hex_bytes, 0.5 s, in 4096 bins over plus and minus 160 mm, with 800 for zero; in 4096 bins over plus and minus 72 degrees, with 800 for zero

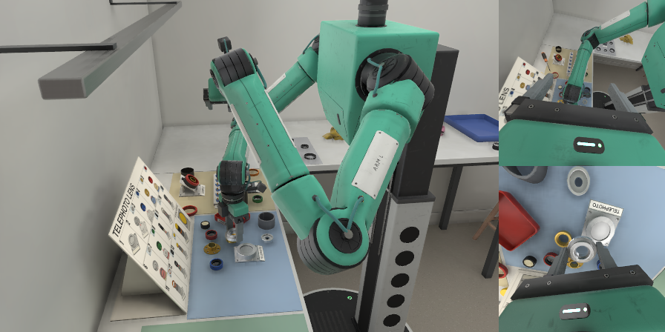R -56 712 976, 0 100 0, 48 -1 -88, 56. L -40 283 922, -3 57 82, 100 -1 5, 110. Base. Camera 776, -1 44 90, 100 1 0

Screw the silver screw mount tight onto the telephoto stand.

83187580E800800800974803803803800800800000800800800
